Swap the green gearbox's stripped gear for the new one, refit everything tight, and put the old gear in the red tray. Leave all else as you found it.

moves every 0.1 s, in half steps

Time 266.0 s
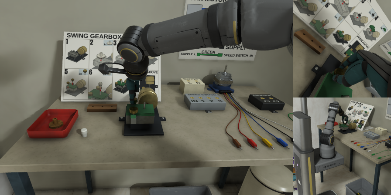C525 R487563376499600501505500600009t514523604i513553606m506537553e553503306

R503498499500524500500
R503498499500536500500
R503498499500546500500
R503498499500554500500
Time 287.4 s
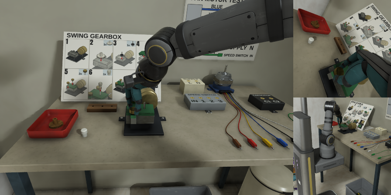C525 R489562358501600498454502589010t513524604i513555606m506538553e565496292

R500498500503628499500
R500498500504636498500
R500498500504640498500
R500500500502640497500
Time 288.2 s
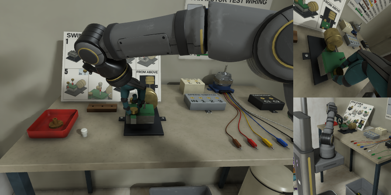C525 R489562358500600500577500563010t514523604i513555606m506538553e542509308

hold
Rt501515495i503483494m500500499
R500498500500494500500t500509498i501490497
R500498500500478500500t500501500i500498500m500500501
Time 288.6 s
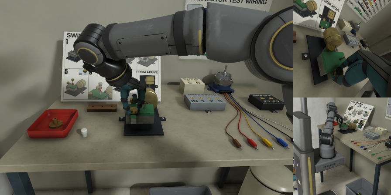C525 R489562358500600500577500563010t514524604i513555606m506538553e542509308

R500498500500454500500t500499500i500501500m500500501
R500498500500418500500t500498500i500501500
R502500501499388502500t500497500i501501500
R502498501499372502500t500497500i500501500
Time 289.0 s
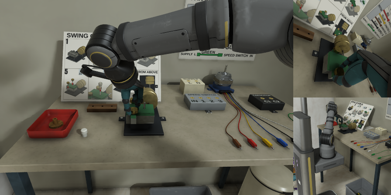C525 R488562358500600500544500590014t514522604i512558606m506538553e550502303

R503498499500368500500i500502500
R503498499500370500500
R503498499499374502500
R503498502499382502500m500499503
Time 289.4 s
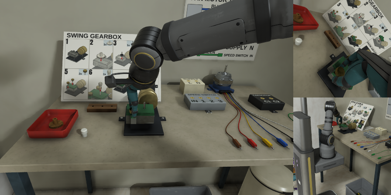C525 R488563357502600499465502594017t514520604i512560606m506538554e563496293

R502496504501390503500m500499504
R501496506501394503500i500500499
R501496506499394504500t499499500m500500503
R499496504499388504500m500500504
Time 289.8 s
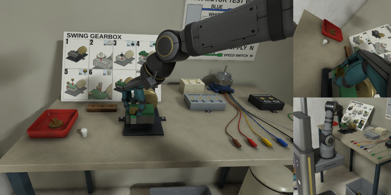C525 R489563357502600500419502559016t514520604i513560605m506537557e567496294

R499496502497380505500e521532600
R499496502498372503500m499500503
R501496503496366502500
R503496502496364502500
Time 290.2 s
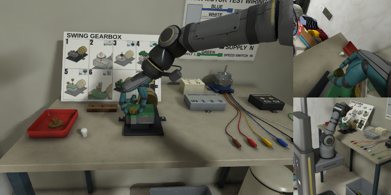C525 R488562357501600501402501479017t513519604i513560605m505537561e569503313

R503498502496366502500m500500501
R503500502497380501500
R503502502497422501500
R504502501498462499500
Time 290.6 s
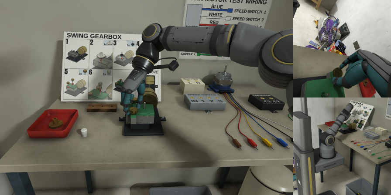C525 R488562358500600501441500420017t513518604i513560605m505536562e560518329

hold
R503500499498498499500
hold
hold
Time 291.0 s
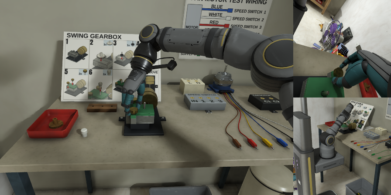C525 R488562358500600500445500417017t513518604i513560605m505536562e559519330

R503498499t500504500i500497500
Rt500505500i500496500
hold
Rt500499500i500496500
Ri500496500
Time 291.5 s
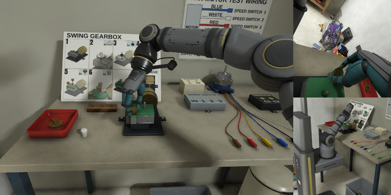C525 R488562358500600500444500417014t513520605i513556605m505536562e559519330

Ri500496500
Ri500495500
Rt501506499i501496499
Rt501512498i502491497m500500498
Rt501518495i502485494m500500497
R502498501500514500500t501515496i502486495
R500498500500556500500t500510497i501490497m500500497
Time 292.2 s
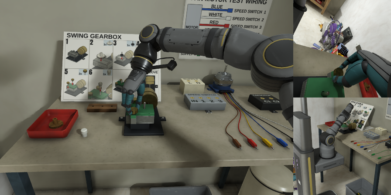C525 R488562358500600500443500418011t513522604i513553605m505537560e559519329

R500498500500600500500t500507499i501494499m500500497
R503498499500630500500
R503498499500638500500m500500497
R503500502501640498500t502511498i501492498
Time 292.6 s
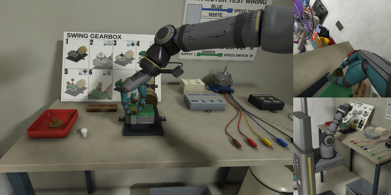C525 R488562357501600500404500473012t511521605i513553605m505537557e569504315

R503500502501636498500t503512497i501490497m500500498
R503500502502626501500t504513497i502489496m500500498
R503500500502614501500t504514496i502487495
R503500500502606501500t504515495i503484494m500501498
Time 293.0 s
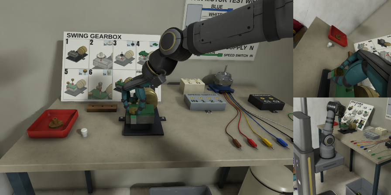C525 R488562358501600499413501550010t512523604i513554605m505537554e567496295

R501498498500602500500t504515496
R501498498500600500500t504514496i502484495
R501498498501608498500
R501498498504620498500
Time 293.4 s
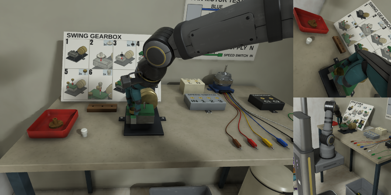C525 R488562358500600498459502591010t512524604i513555605m505538553e564496292

R502498501504630498500
R500498500504636498500
R500498500502640497500
R500498500502640497500
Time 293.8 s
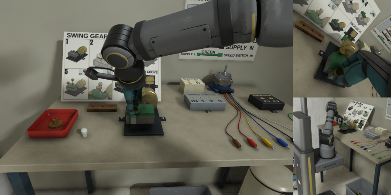C525 R488562358499600499539501592010t513524604i513555605m505538553e552502302

R501500498502610497500
R501500498502564497500
hold
R501498498
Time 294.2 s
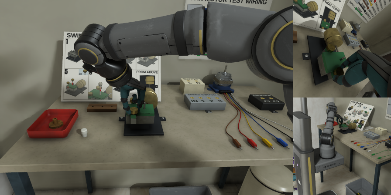C525 R488562358500600500578500563010t513524604i513555605m505538553e542509307

R501498498498502499500
hold
hold
R501498498500496500500t501513496
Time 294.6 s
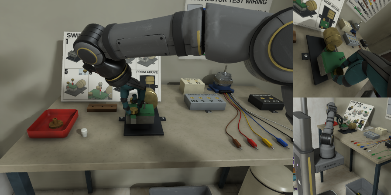C525 R488562358500600500578500562010t513524604i513555605m505538553e541510308

R501498498500482500500t500506499i501492498
R500498500500462500500t500499500i500501500
R500498500500428500500
R500498500500396500500t500498500i500501500
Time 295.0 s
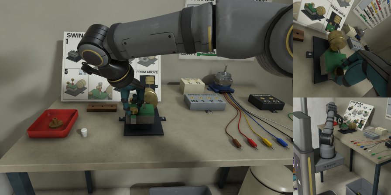C525 R488562358500600500563500577013t514522604i512557606m505538553e546506305

R503498499500376500500t500498500i500501500
R503498499500368500500t500497500i500502500
R503498499499368502500
R503498499499370502500
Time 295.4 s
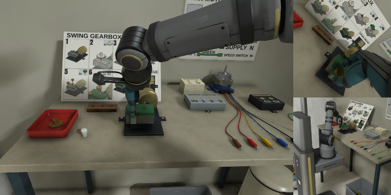C525 R488563357501600499490501600016t514520604i512559606m505538553e560497295

R502498501499380502500m500499502
R501496503501392503500m500499503
R499496504501398503500
R501496506501394503500
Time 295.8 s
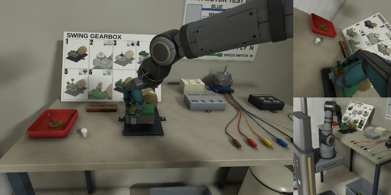C525 R488563357502600499429502570016t514519604i512560606m505537555e566495292

R499496504501388503500m500500503
R501496503498378503500t499500500m500500505
R499496502498370503500m500500505e517544616
R500496500498366503500m500500504
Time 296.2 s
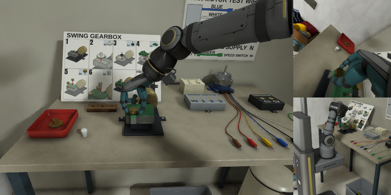C525 R488563357502600501400502505016t513519604i512560606m505536559e568499305

R502496501498364503500
R503498502496366502500m500500502
R503500502497370501500
R503502502496408499500
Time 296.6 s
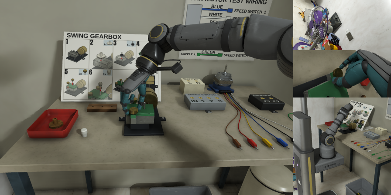C525 R488562358500600501428501431017t513519604i512560606m505536562e563514325

R504502501497450498500
R504502501498484499500
R503500499
hold
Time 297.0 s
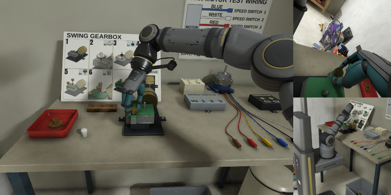C525 R488562358500600500444500417017t513519604i512560606m505536562e558519329

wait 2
Rt500505500i500493500
hold
Ri501493500
Rt500501500i500497499
Rt500507498i501492497m500500499
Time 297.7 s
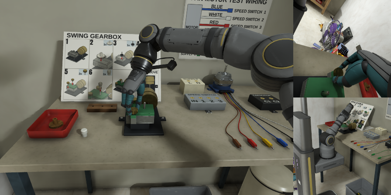C525 R488562358500600500444500417012t513520605i512555606m505536562e558519329

Rt501513496i502486495m500500497
Rt502518495i503483494
Rt502517495m500500497
R503498499500522500500m500500497
R501496498500566500500
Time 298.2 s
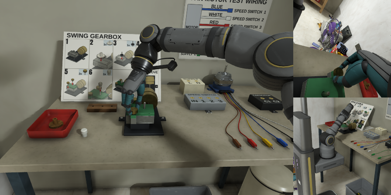C525 R488563358500600500438500421010t512522604i513553605m506536558e559518329

R501496498500608500500m500500497
R503498499500632500500
R503498499500640500500
R503498499500640500500i502485495m500500498
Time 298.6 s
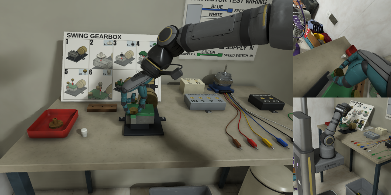C525 R488563358501600500401501488010t511522604i513553605m506536556e569504314

R504498501500634500500
R503498500502622501500
R503498500502610501500t505516496m500501498
R503498500502602501500
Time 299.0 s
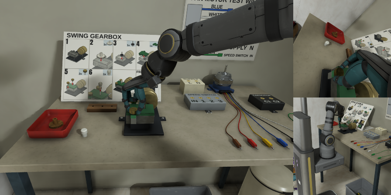C525 R488563358501600499414501552010t511523604i513554605m506537554e567496295

R501498498500600500500
R501498498500600500500
R501498498501610498500
R501498498503622499500
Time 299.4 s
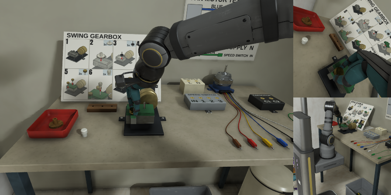C525 R489563358501600498469502595010t513524604i512555606m506538553e564496292

R500498500504632498500
R500498500504638498500
R500498500504640498500
R500498500502640497500t502514496i503482494
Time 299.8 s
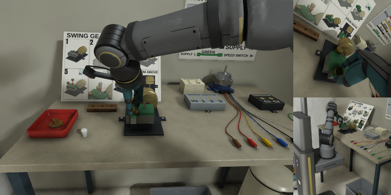C525 R489562358499600499550501587010t513523604i512555606m506537553e552502302

R501500498502606497500
R501500498501560498500
hold
hold
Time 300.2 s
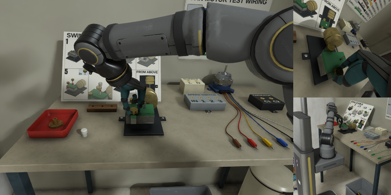C525 R489562358500600500578500563010t514523604i512555606m506537553e542509307

hold
R500498500500484500500t501509498i502488497
R500498500500462500500t500502499i500497499
R500498500500426500500t500499500i500501500
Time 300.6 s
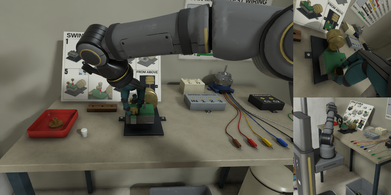C525 R488562358500600500569500573011t514523604i512556606m506537553e543508306

R500498500500396500500t500498500i500501500
R501498498500376500500t500498500i500501500
R503498499500368500500t500497500i501501500
R503498499499368502500t500496500i501503499
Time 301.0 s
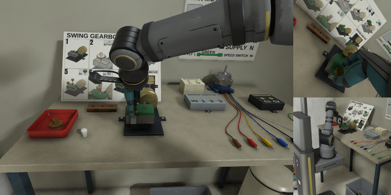C525 R488563358501600499500501600015t514520604i513558606m506537553e557499298

R503498499499370502500t500498500i500503499
R502498501499382502500
R502496504501392503500i500501500
R501498506501398503500
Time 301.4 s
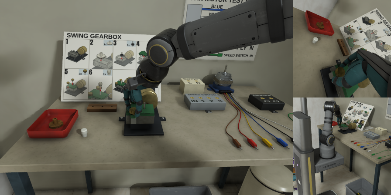C525 R488563357502600499434502575018t514519604i513561605m506537553e565496291

R502496504501394503500t499500500m500499504
R501496503499388504500i500499500m500500505
R501496503498378503500m500501506
R499496502498370503500m500500505
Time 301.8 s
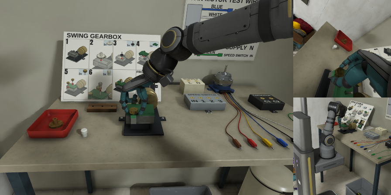C525 R488563357502600501401502515018t513519604i513560605m506538558e567497299

R499496502496366502500m500500504e505560630
R501496503496366502500m500499503
R503498502496366502500
R503500502496370502500
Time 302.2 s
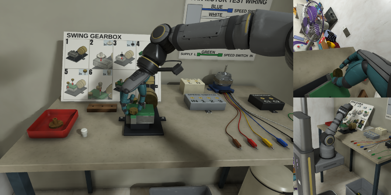C525 R488562357500600501422501438017t513518604i513560605m506537562e566509321

R504502501497408501500
R504504501497452498500
hold
hold
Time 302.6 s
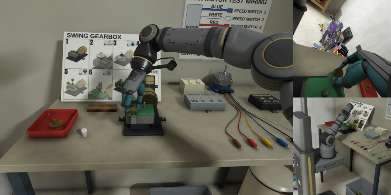C525 R488563357500600500444500417017t513519604i513560605m506536562e558519329

R502498501500500500500
R502498501t500502500i500498500
Rt500505500i500496500
Ri500496500
Rt500499500i500496500
Ri500495500
